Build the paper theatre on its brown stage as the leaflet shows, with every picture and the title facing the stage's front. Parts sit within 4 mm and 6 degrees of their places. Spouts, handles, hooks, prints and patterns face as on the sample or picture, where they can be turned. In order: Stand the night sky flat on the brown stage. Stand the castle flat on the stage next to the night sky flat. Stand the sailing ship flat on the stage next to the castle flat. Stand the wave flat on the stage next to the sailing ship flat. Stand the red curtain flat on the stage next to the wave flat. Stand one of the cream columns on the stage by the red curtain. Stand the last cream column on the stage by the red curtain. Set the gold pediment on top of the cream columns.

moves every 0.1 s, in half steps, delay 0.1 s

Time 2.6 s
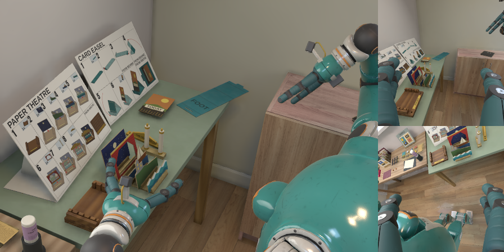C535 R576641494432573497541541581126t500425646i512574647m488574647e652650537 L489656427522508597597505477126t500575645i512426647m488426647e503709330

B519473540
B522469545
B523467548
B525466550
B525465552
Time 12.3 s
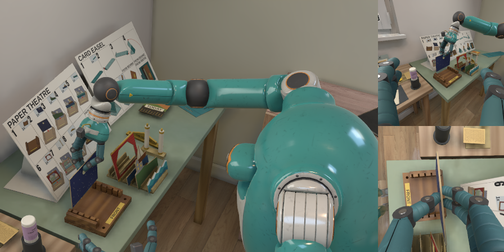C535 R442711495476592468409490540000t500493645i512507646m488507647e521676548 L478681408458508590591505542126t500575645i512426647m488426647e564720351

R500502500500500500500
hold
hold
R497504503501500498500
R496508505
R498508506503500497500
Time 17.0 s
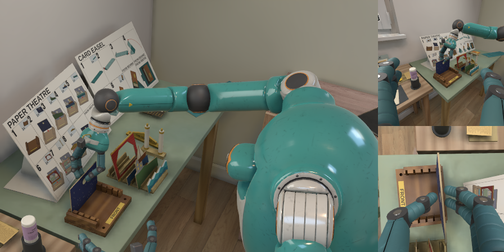C535 R442718497476591466409491540011t500485645i512513647m488513647e523679549 L478681408458508590591505542126t500575645i512426647m488426647e564720351

R533464529499502493500t500497500i500503500m500503500
R551468543498502490500
R565480556497502488500i500503500
R579490566495502487500
R582500567495502485500
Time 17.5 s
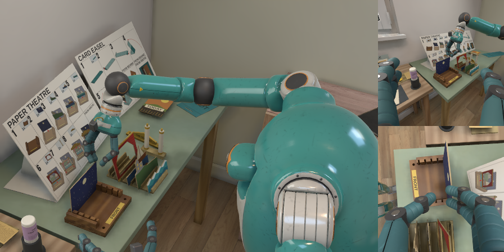C535 R453711506481592465409497542016t500483645i512516647m488516647e529679559 L478681408458508590591505542126t500575645i512426647m488426647e564719351

R580506567497500486500
R573510559497500486500e555516549
R560518547497502488500
R543524531497502492500
R525524517500500496500
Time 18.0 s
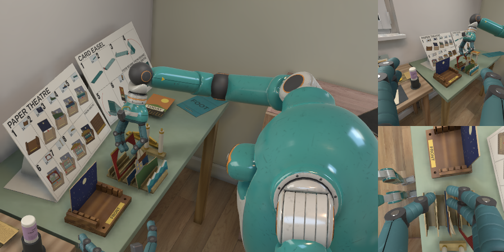C535 R474714523492592462410510543017t500483645i512516647m488516647e546683575 L479681408458508590591505542126t500575645i512426647m488426647e564720351

R512522507
R504510502
hold
hold
R502512501501500498500
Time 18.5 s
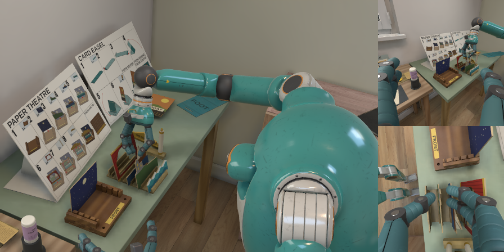C535 R477717525493592463410511543017t500483645i512516647m488516647e548684576 L478681408458508590591505542126t500575645i512426647m488426647e564720351

R504526502t500504500i500496500m500496500
R506536500t500503499i500498499m500497499
R507538499t500503500i500497500m500497500
R508538497t500503499i500498499m500498499
R507534499t500506498i500495499m500495499
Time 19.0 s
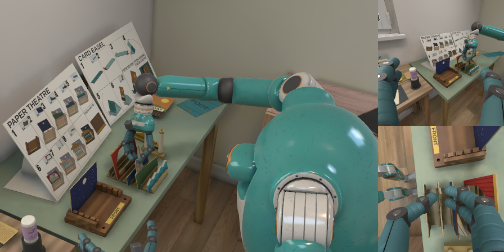C535 R478725525494593463411512543011t500486645i512514646m488513646e549687576 L478681408458508590591505542126t500575645i512426647m488426647e564720351

R505526498t500501500i500499500m500499500
R503518499t500503499i500497499m500497499
R501508498t500497502i500501501m500502501
R500502500
Rt500501501i500498501m500498501
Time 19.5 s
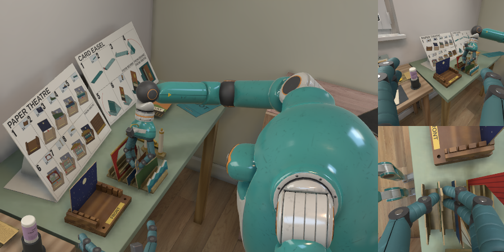C535 R479730525494593463411512543006t500488645i512511646m488511646e551690575 L478681408458508590591505542126t500575645i512426647m488426647e564720351

Rt500505500i500496500m500496500
Ri500495500m500495500
Rt500505500i500495500m500495500
Rt500501500i500499500m500499500
Rt500505497i500497498m500497498
Rt500509496i500494497m500494497
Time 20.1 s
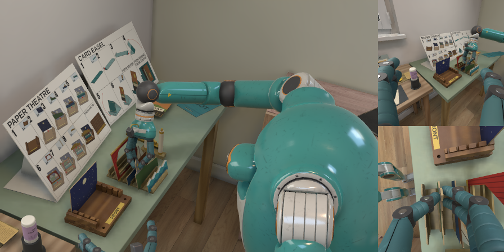C535 R479730525494593463411512543000t500491646i512508647m488508647e551690575 L478681408458508590591505542126t500575645i512426647m488426647e564720351

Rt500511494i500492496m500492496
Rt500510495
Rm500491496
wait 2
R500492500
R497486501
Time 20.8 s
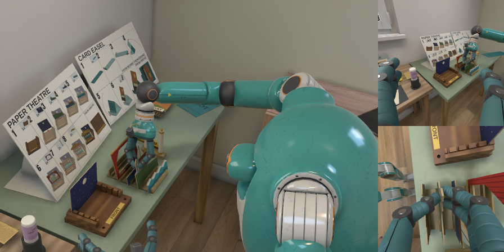C535 R479730525494593463411512543000t500492645i512508646m488508646e551690575 L478681408458508590591505542126t500575645i512426647m488426647e564720351

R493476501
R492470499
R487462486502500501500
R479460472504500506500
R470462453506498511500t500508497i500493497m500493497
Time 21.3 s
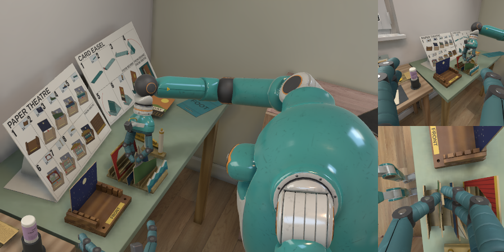C535 R477722523493593464410510543000t500493645i512507646m488507646e547686574 L478681408458508590591505542126t500575645i512426647m488426647e564720351

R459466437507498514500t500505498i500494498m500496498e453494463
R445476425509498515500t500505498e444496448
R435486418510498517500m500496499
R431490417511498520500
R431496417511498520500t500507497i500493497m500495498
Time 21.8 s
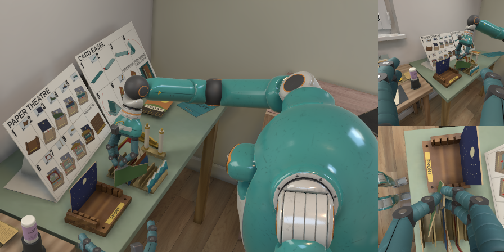C535 R465715507482594470409496542000t500493645i512508646m488506646e535684564 L478681408458508590591505542126t500575645i512426647m488426647e564720351

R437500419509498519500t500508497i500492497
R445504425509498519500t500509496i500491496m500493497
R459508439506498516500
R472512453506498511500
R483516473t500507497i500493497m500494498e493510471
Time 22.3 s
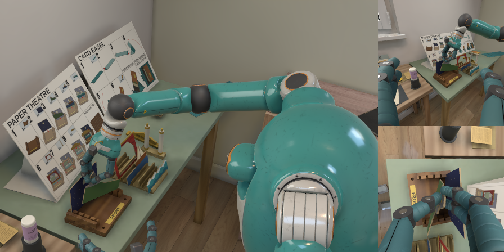C535 R449716486468592478411478539000t500494645i512507646m488506646e523681548 L478681408458508590591505542126t500575645i512426647m488426647e564720351

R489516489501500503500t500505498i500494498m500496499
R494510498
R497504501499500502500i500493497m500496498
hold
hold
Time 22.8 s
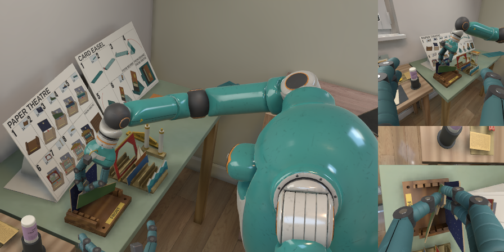C535 R446718483465591479411475539000t500493645i512508647m488506646e522682543 L478681408458508590591505542126t500575645i512426647m488426647e564720351

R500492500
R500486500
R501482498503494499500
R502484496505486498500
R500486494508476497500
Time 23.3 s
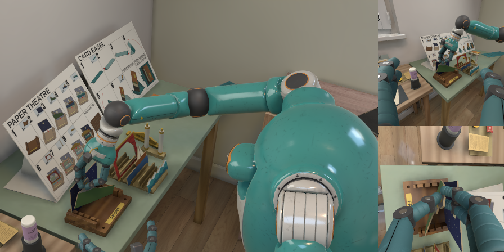C535 R446716483466592479411475537000t500493645i512507646m488506646e522681544 L478681408458508590591505542126t500575645i512426647m488426647e564720351

R500494494509468493500
R500502494509466493500
R500510496511468494500
R497516497509474495500
R494520498505482498500
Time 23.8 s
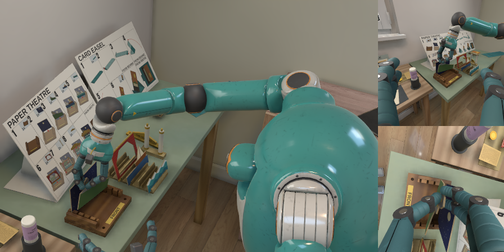C535 R446715481476595479403477509000t500493645i512507646m488506646e518675540 L478681408458508590591505542126t500575645i512426647m488426647e564720351

R493520501
R492516503
R495510502500500500500
hold
R500500500
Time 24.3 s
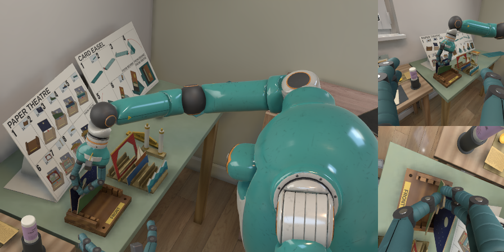C535 R445720481479595479402478501000t500493645i512507646m488506646e518676538 L478681408458508590591505542126t500575645i512426647m488426647e564720351

hold
hold
R500500500504500500500
R501500498509500499500
R501500498513502499500
R501500498516502498500
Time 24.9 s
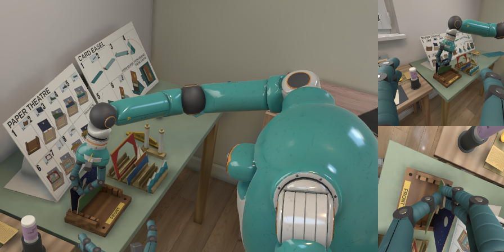C535 R445720481479596482402478500000t500493645i512507646m488506646e517675537 L478681408458508590591505542126t500575645i512426647m488426647e564720351

R501498498515502500500
R499498497513502501500
hold
R500500500503500499500
hold
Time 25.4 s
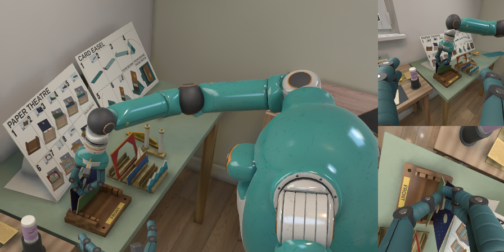C535 R445720481479597494402478499000t500493645i512506646m488506646e515672533 L478681408458508590591505542126t500575645i512426647m488426647e564720351

hold
R500500500504500500500
R500502500510500498500
R499502497512500497500
R499502497514500497500
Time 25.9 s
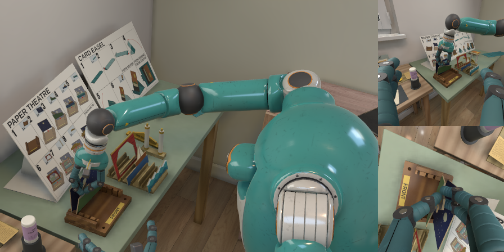C535 R445720481480598497402480499000t500493645i512506646m488506646e515671531 L478681408458508590591505542126t500575645i512426647m488426647e564720351

R501500498514500497500
R501500498510502498500
hold
R499500502503500499500
hold
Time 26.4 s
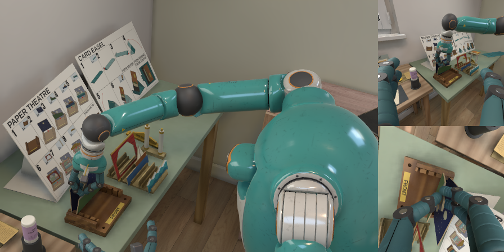C535 R445720481482598507402482498000t500493645i512506645m488506646e513669526 L478681408458508590591505542126t500575645i512426647m488426647e564720351

hold
R501502498504500500500
R501502498510502498500
R499500497512502497500
R497500497515502495500
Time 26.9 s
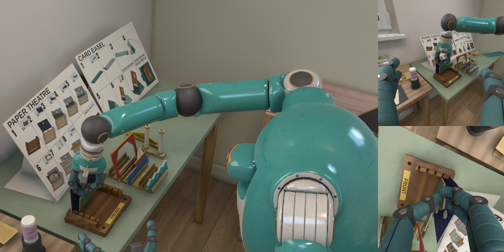C535 R445720481483598511401483497000t500493645i512506646m488506646e513668523 L478681408458508590591505542126t500575645i512426647m488426647e564720351

R500500496515500495500
R499500497512500497500
hold
R500500500
hold
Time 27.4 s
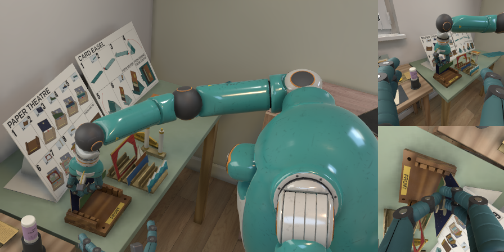C535 R445720480486597521401487496000t500493645i512505646m488506646e512665515 L478681408458508590591505542126t500575645i512426647m488426647e564720351

hold
R500500500497500501500
R500500500495500502500
R502500501490498502500
R502500501488498503500
